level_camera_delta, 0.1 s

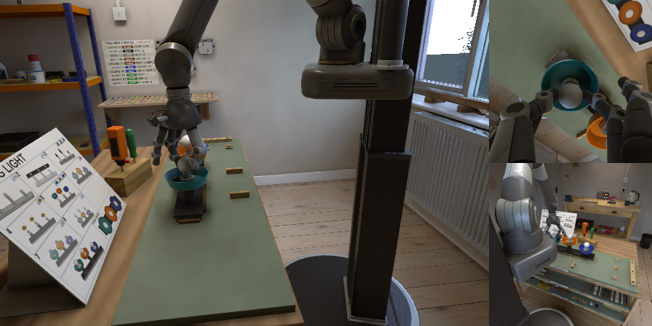R -173 311 840, 0 100 0, -78 0 62, 37, tips 0 -32 176, 30 94 176, 0 28 178, -30 95 177. Base. Camera 476, -1 35 94, 100 3 0

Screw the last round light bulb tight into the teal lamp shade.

R500496501500504500498t500499500i500501500m500501500r500500500 B500500500
